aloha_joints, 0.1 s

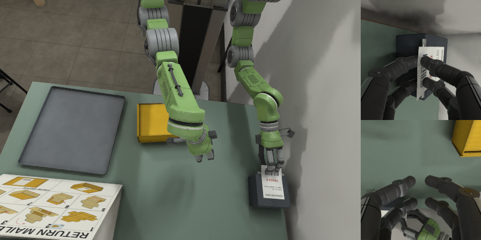R joints -17 34 61 16 73 -135 -115, 601 54 155, -6 37 -93, -99 -16 0, 12, tips 18 -14 146, 18 14 146, -18 14 146, -18 -13 146. L joints 9 -18 48 87 153 72 -21, 631 317 81, 80 24 -55, 57 1 82, 0, tips 18 6 145, 18 -7 146, -18 -4 145, -18 10 147. Torso joints 634. Base. Camera 808 -78 808, -42 6 -91, -8 99 10
[0.163, -0.307, 0.845, 1.510, 2.664, 1.259, -0.373, 0.00, 0.018, 0.006, 0.145, 0.018, -0.007, 0.146, -0.018, -0.004, 0.145, -0.018, 0.010, 0.147, -0.289, 0.594, 1.072, 0.273, 1.282, -2.364, -2.004, 0.10, 0.018, -0.014, 0.146, 0.018, 0.014, 0.146, -0.018, 0.014, 0.146, -0.018, -0.013, 0.146, 0.634, 0.000, 0.000, 0.000]

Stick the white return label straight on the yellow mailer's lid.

[0.163, -0.309, 0.845, 1.509, 2.663, 1.263, -0.376, 0.00, 0.018, -0.001, 0.143, 0.018, 0.004, 0.141, -0.018, 0.004, 0.141, -0.018, -0.004, 0.141, -0.289, 0.594, 1.072, 0.273, 1.282, -2.364, -2.004, 0.10, 0.018, -0.014, 0.146, 0.018, 0.014, 0.146, -0.018, 0.014, 0.146, -0.018, -0.014, 0.146, 0.634, 0.000, 0.000, 0.000]
